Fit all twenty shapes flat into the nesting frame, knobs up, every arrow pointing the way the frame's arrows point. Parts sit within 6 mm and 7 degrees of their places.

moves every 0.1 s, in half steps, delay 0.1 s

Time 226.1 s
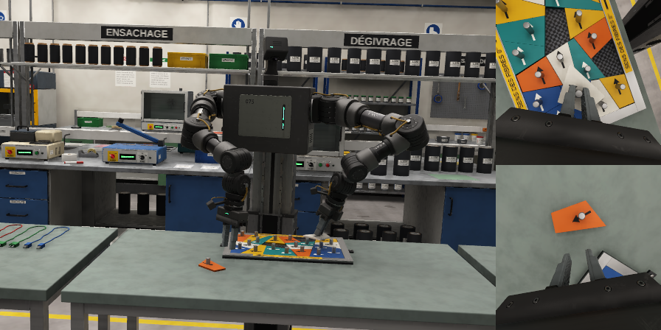C508 R482633685490599495438498579028e450542729 L564631736468592525563501578012e639533715

R432498469492560511500 L462500607502556500500
R447502478492548509500 L470506584502544500500
R462508483495534507500 L480514561502532500500
R479514490497518506500 L490524535500518500500
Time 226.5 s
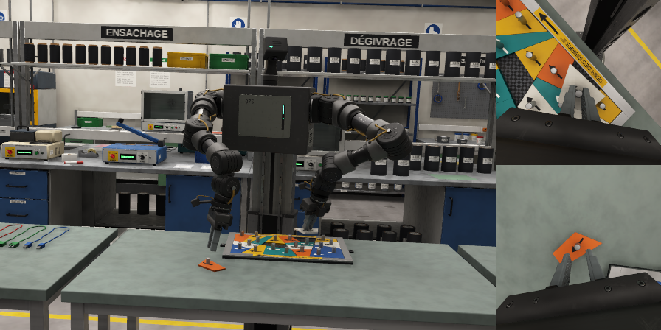C508 R469634680481598496474499597028e452542729 L557632756479591535586500550012e622541706

R492516497497506504500 L495530513
R498514500 L500528502
R500510500500500500500 L500518500500500500500
R500506500 L500510500e496502499
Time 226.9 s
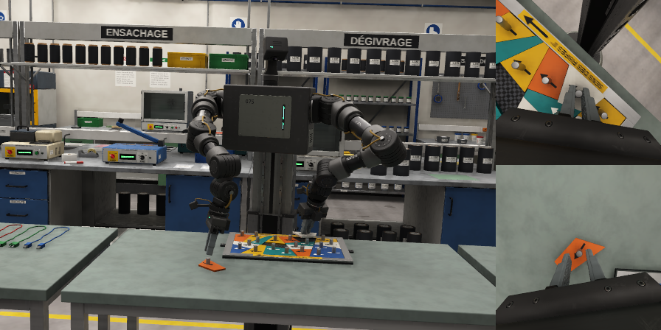C508 R468637679479598496479500598028e455545730 L556638759481591536589500546012e617546705

hold
hold
hold
R500512500 L498504500
